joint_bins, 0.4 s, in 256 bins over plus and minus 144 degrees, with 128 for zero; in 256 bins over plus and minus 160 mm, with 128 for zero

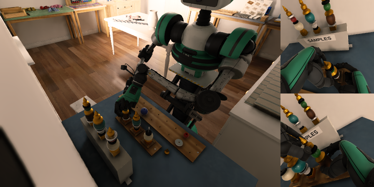R joints 3 40 -31 106 17 -10 94, 494 -88 66, 32 88 -34, 94 -35 -1, 33, tips 16 21 124, 24 69 125, 6 69 125, -10 43 56, -22 42 51. L joints 61 9 -74 97 16 -99 105, 493 -80 136, 15 -22 -96, -88 -48 -3, 21, tips 17 -22 106, 17 -72 108, 7 -43 74, -9 -40 66, -21 -39 60. Torso joints 295. Base. Camera 797 381 702, -50 -56 -66, -75 66 1

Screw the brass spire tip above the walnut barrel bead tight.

128 128 128 128 128 128 128 48 128 128 128 128 128 128 128 128 128 128 128 128 128 128 128 128 128 128 128 128 128 128 33 128 124 128 129 134 128 128 128 128 128 128 128 128 128 128 128 128 128 128
